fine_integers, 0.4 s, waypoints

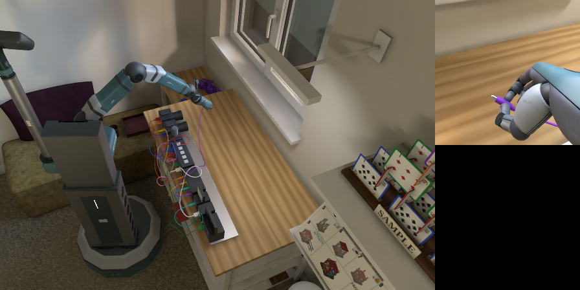R 423 -580 938, 59 8 -81, -35 -87 -34, 1, tips 18 34 106, 19 54 108, 7 46 62. Base. Camera -1138 -533 2351, 66 -6 -75, -5 -100 4
42330,-58035,93811,-27118,6584,-8512,59,1814,3449,10624,1865,5450,10849,675,4565,6225,0,0,0

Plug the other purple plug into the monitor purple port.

40423,-60785,99858,-25902,9071,-9190,2,1819,4048,10424,2021,4775,10443,676,4568,6217,-8,0,-2
